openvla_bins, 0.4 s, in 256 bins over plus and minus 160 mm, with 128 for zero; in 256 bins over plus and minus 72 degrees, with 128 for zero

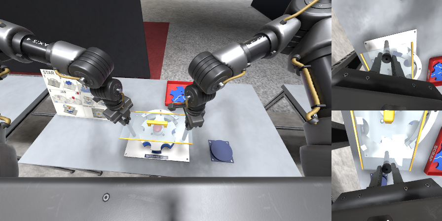R 106 67 518, 0 58 81, -18 -80 57, 26. L -192 48 532, 0 58 82, 51 -70 50, 26. Base. Head 0 54. Camera 639, 0 -58 -81

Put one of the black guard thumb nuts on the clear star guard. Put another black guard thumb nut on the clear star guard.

128 133 134 128 128 128 0 128 132 134 128 128 128 0 128 128 128 128 128
